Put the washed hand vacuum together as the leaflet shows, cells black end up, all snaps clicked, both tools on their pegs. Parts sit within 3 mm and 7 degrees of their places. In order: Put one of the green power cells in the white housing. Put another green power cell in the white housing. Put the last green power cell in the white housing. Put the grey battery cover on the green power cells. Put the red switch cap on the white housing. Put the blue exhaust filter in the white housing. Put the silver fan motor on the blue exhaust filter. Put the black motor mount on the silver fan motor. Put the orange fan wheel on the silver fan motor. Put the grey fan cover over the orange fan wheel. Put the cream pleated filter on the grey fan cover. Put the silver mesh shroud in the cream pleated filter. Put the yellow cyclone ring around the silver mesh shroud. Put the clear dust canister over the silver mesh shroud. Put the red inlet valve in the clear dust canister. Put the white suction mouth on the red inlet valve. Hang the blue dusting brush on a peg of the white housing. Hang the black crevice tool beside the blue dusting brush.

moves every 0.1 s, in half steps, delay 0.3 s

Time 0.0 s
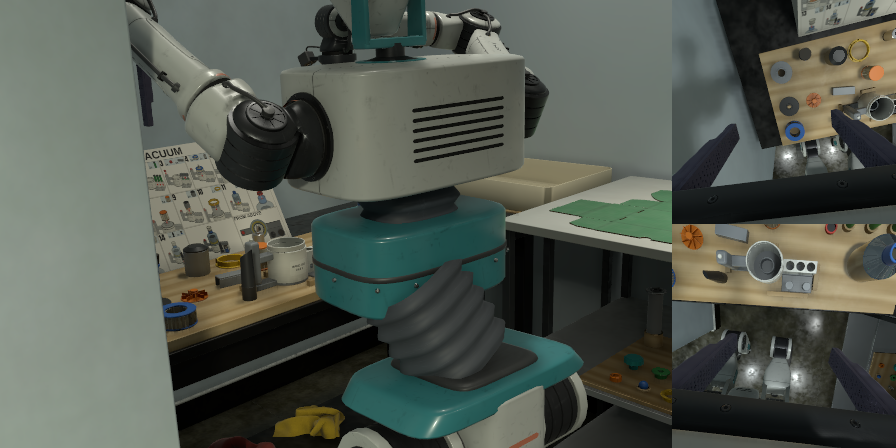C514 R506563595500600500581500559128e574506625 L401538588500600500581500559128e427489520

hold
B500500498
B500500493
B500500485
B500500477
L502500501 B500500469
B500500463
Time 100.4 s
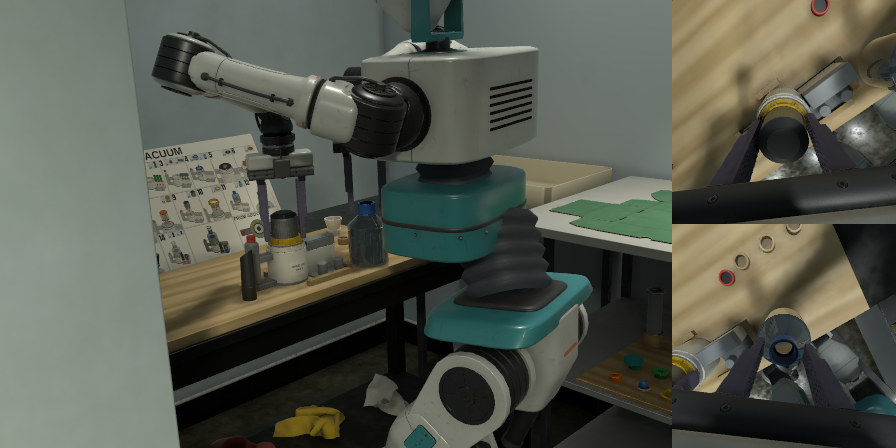C514 R517595635500600500600500501054e563513693 L474601612500600500598500519060e445509547

R500500500500500500460 L500502500500500500523
R500500500500500500460
R500500500500500500460
R500500500500500500460
R499500502500500500490
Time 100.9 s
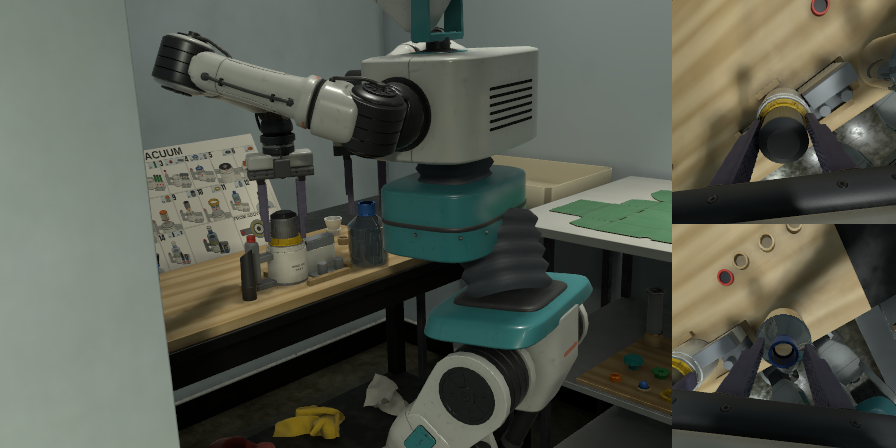C514 R517595634500600500600500501048e563513693 L474601612500600500598500519060e445509547

R499500502500500500490
R500494500500500500490 L500496500
R500472500 L500476500
R498446499 L500452500
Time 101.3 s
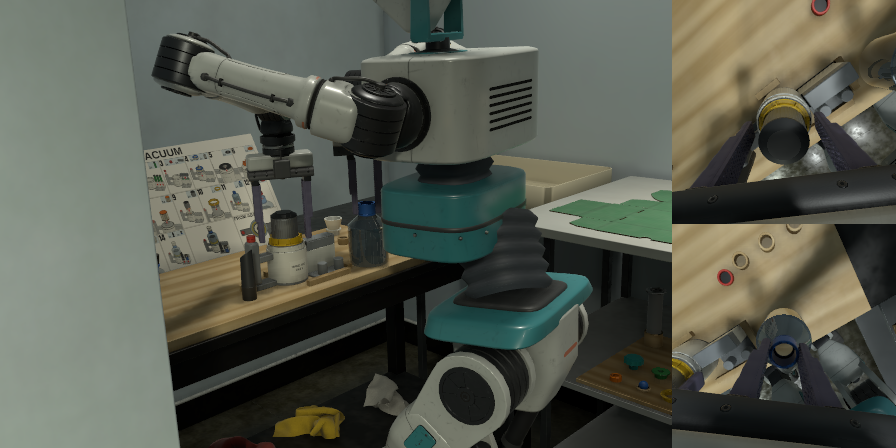C514 R517595635500600500600500501037e563513693 L474601612500600500598500518083e445510547

R495420496 L500428500e510464485
R491402495e510448485 L492414501500504500500e512460481
R482394491 L462424503500514500500
R470398484 L431448507500524500500
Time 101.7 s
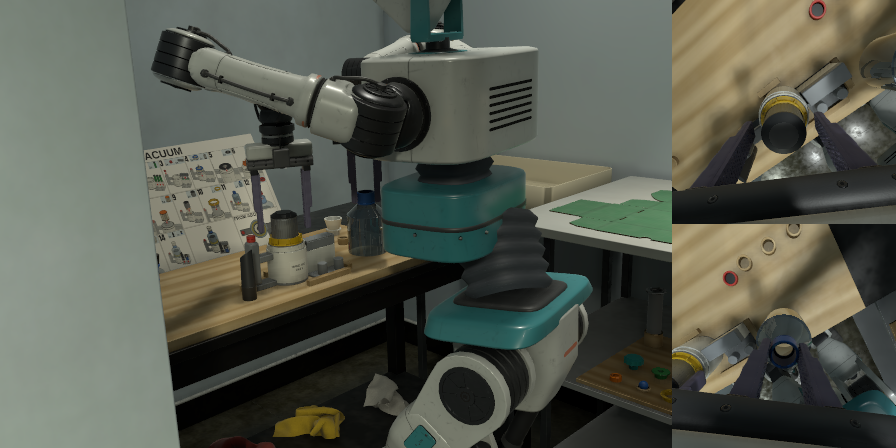C514 R517584634500600500600500501037e565508692 L474591612500600500598500519083e446505545

R450412473 L409476510500530500500
R433426463 L400496511499534502500
R422434457 L397512508499536502500e492524501
R418438456e438466436 L399524510500536500500e492526507
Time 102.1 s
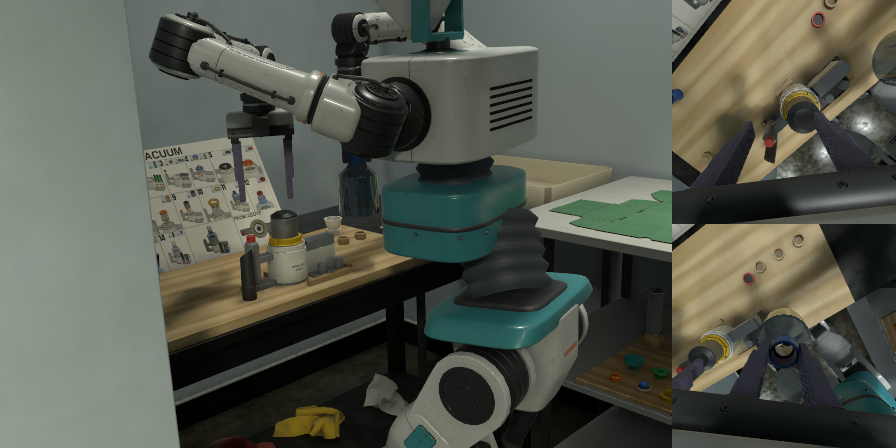C514 R510562631501600500600499501037e561498686 L461579614500600501600500502083e445504540

R414454454e437474431 L400532511502534501500e489532511
R410472453 L402534512500534503500e494532518
R412494454 L402536512500534503500e496532525
R422510460 L402536512500534503500
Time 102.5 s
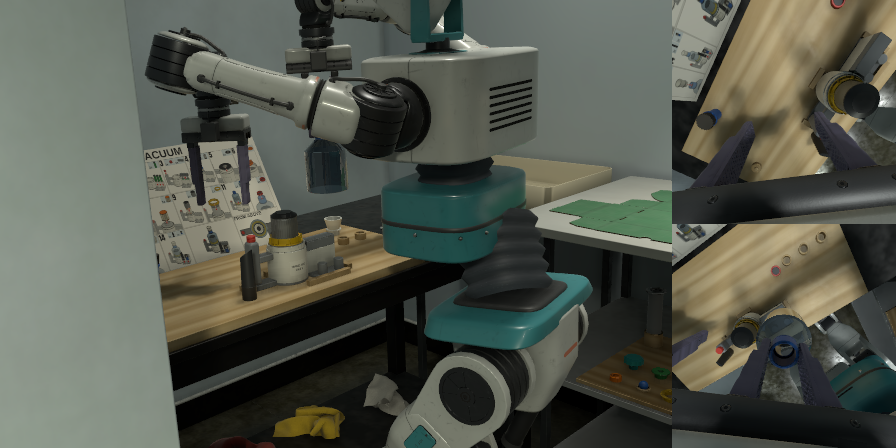C514 R492549621501600500600499501037e546491672 L439583616501600500597499476083e443510541

R445524473 L403536510500534503500
R468530485 L406536513502532504500
R487522495 L417540512502528504500
L431542510500524503500
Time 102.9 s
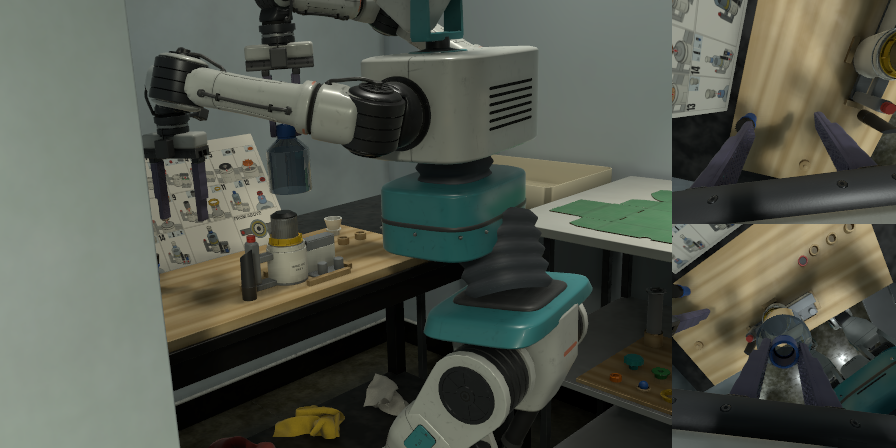C514 R476550612501600500600499501037e534493659 L418591618501600499588498452083e443518548

L457542507500516503500
L481538505
L492522504500502503500
hold
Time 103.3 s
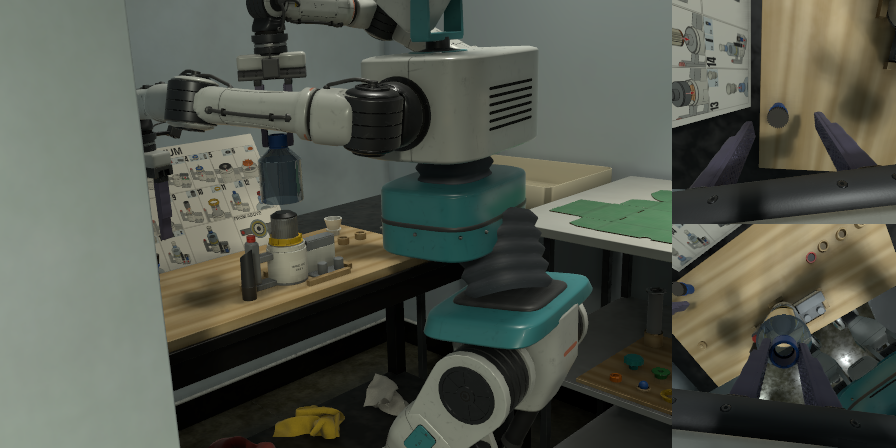C514 R474553611500600500600500501037e533494658 L403600620501600500578499437083e446527558

hold
hold
R499524502
R499550502
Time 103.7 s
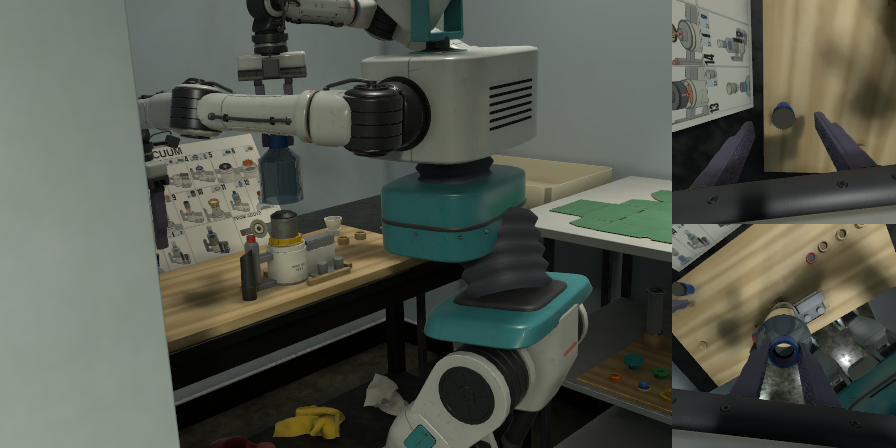C514 R475553611500600500600500501037e533494658 L402602620500600500577499437083e446529560

R499564502
R500568500
R500564500
R500556500
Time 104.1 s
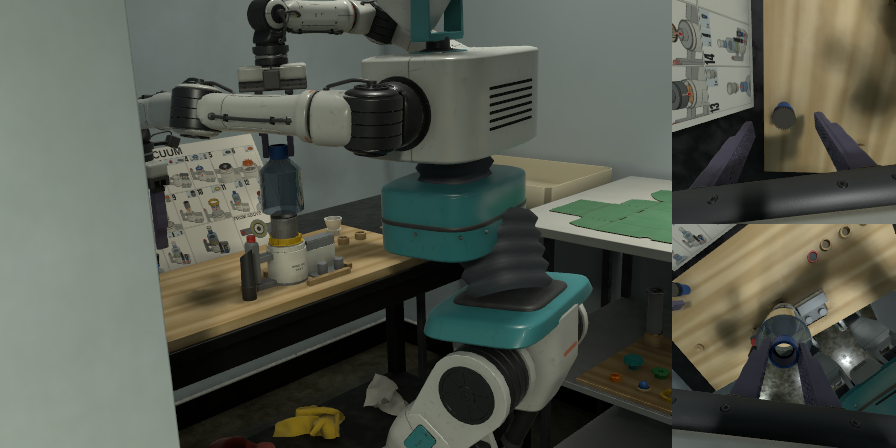C514 R474562612500600500600500501037e531498660 L402602620500600500577500437083e446529559

R500540500
R500524500
R502518501
R500516500
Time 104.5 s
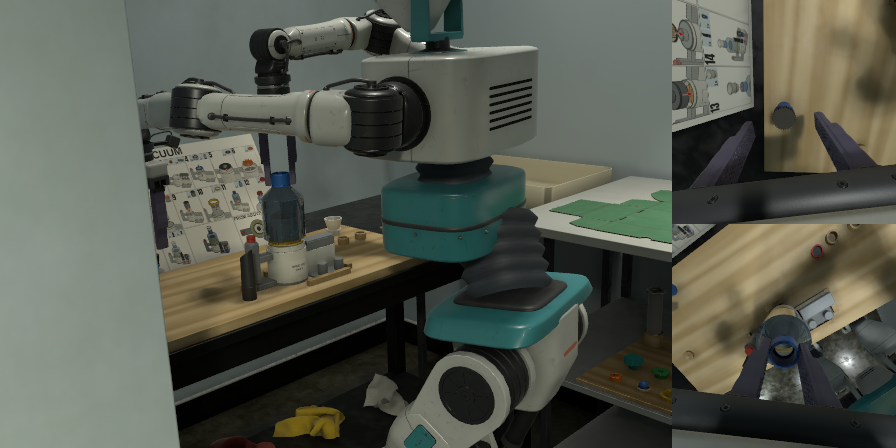C514 R474574612500600500600500501037e530503662 L402602620500600500577500437083e446529559

R500510500
hold
hold
R500510500
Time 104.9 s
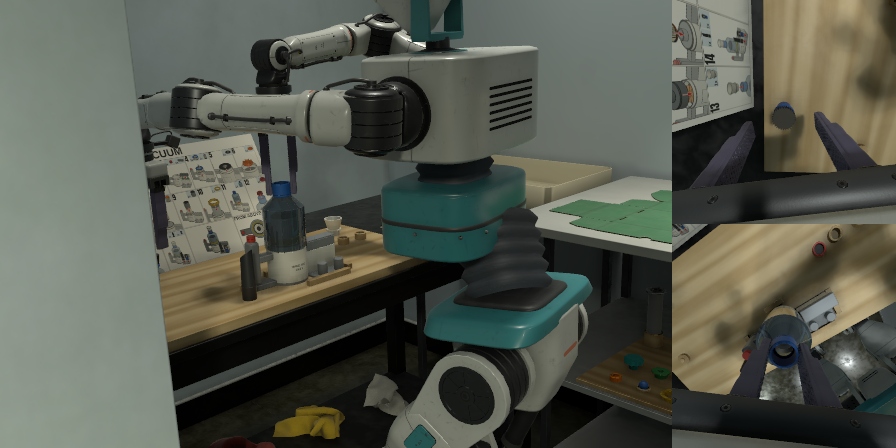C514 R474577612500600500600500501037e529505663 L402602620500600500577500437083e446529559

R500518500
R500526500
R500530500
R500530500500500500500
R498528499
R498518499
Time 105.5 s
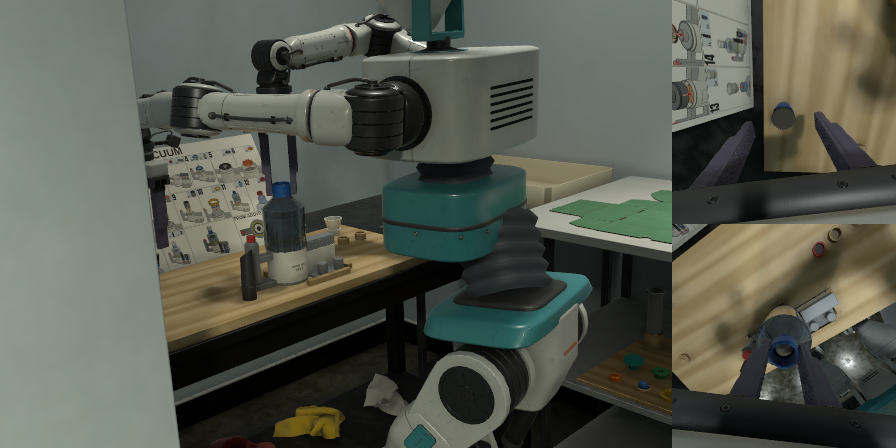C514 R474578612500600500600500501037e529505663 L403602620500600500577500437083e446529559

R500508500 L497502500
R500502500
R498496499
Re502490494
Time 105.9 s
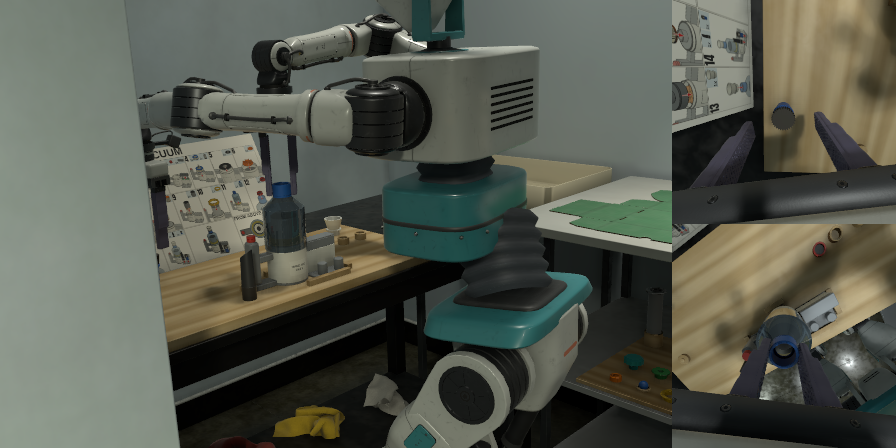C514 R474578612500600500600500501037e529505663 L403602620500600500577500437083e446529559

hold
hold
hold
R500496500500500500510
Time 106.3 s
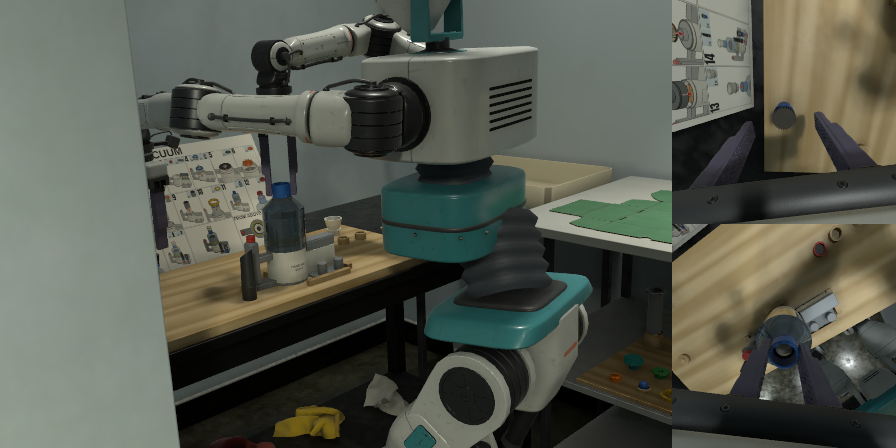C514 R474578612500600500600500501037e530504662 L402602620500600500577500437083e446529559

hold
hold
hold
hold
hold
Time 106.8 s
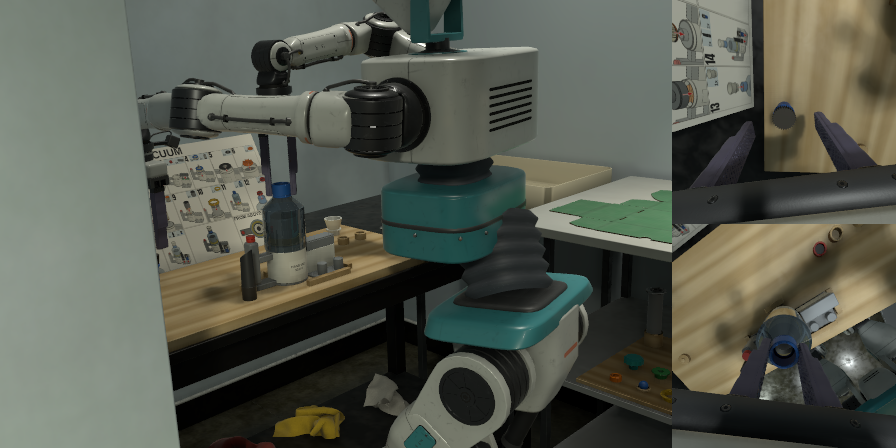C514 R474578612500600500600500501039e530504662 L402602620500600500577500437083e446529559

R500498500
R501476498
R503452505
R510446533500508500500
R518456562500516500500
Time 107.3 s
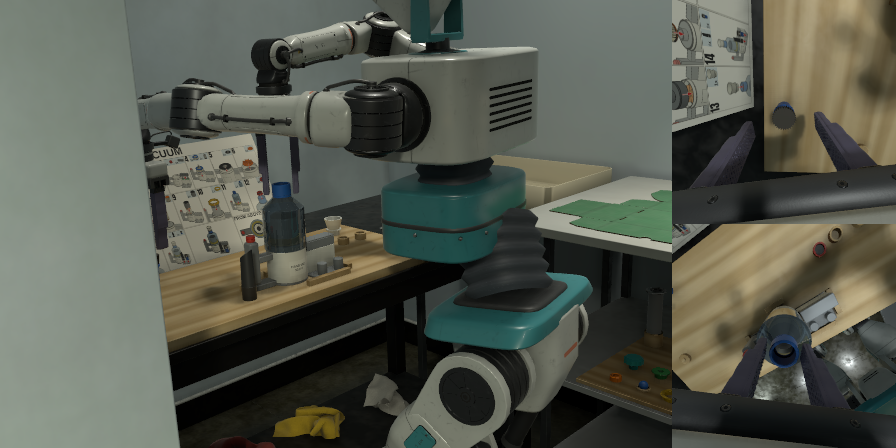C514 R474577612500600500600500501047e530503662 L402602620500600500577500437083e446529559

R521502574500518500500
R521550574501516498500
R520578569501516498500
R520584566500516500500
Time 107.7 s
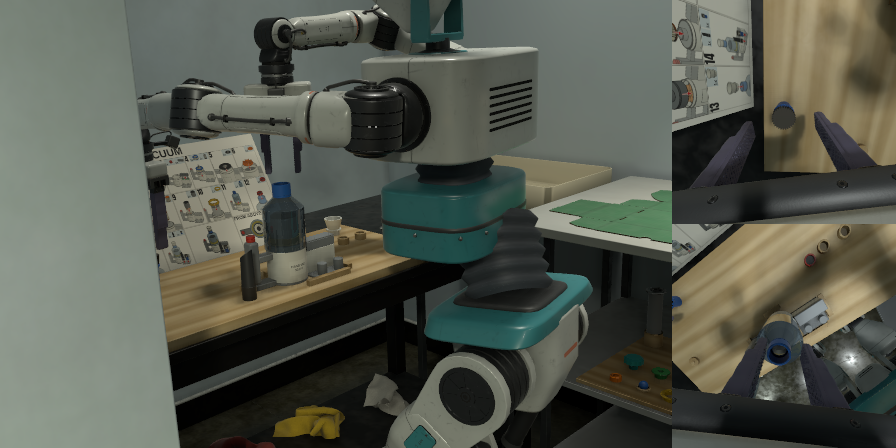C514 R476566618499600500600501495047e535499666 L402602620500600500577500437083e446529559

R520586566500516500500
R518586565500514500500e527532537
R516586564500514500500e525534533
R518586562500514500500
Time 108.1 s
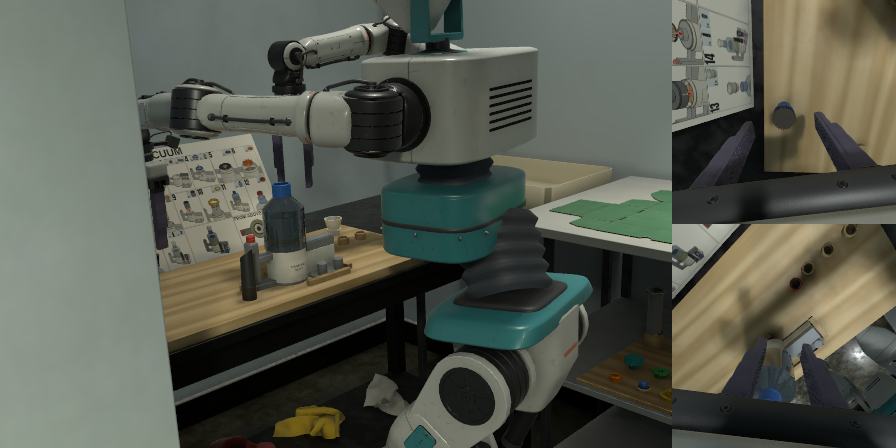C514 R481583636500600500598500481047e544508680 L402602620500600500577500437083e446529559

R517582554500512500500
R512574543500510500500
R508560529503506500500
R503544515502504501500
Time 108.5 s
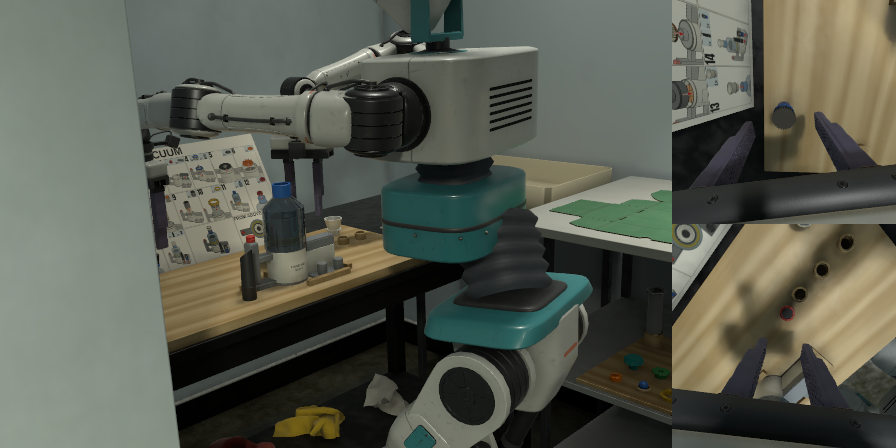C514 R485602650500600499596500471047e549517687 L402602620500600500577500437083e446529559

R502524504
R502508501500500500500
R500500500
hold
